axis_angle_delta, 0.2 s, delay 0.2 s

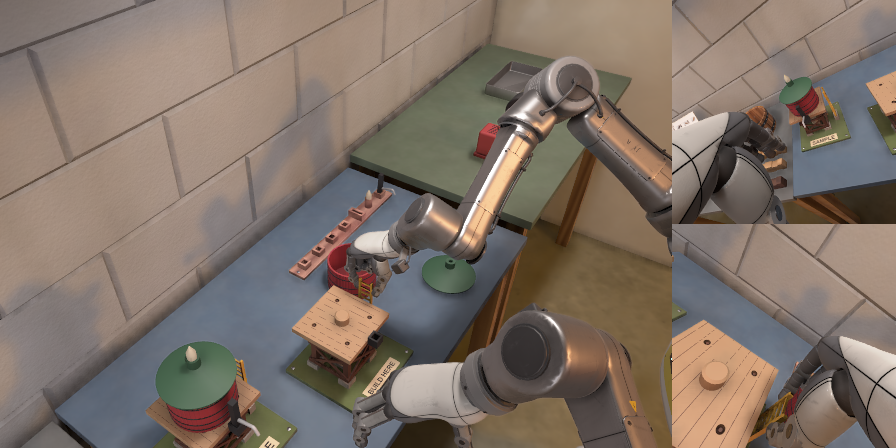R 694 -87 154, 1 3 -100, 93 -37 0, 14, tips 15 30 134, 17 71 135, 7 49 68, -11 46 60. L 556 302 330, 0 0 -100, -100 0 0, 104, tips 9 10 133, 25 -112 135, 6 -113 135, -11 -113 131. Base. Camera 558 683 969, 19 -74 -64, -97 -24 -1

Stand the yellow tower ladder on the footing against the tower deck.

right position: 0.1 0.0 -0.8; gripper: 0.0; thumb: 0.0 1.4 -0.4; index: 0.2 -1.3 -0.4; middle: 0.0 -0.1 0.1; ring: 0.0 0.0 0.0
left position: 0.0 0.0 0.0
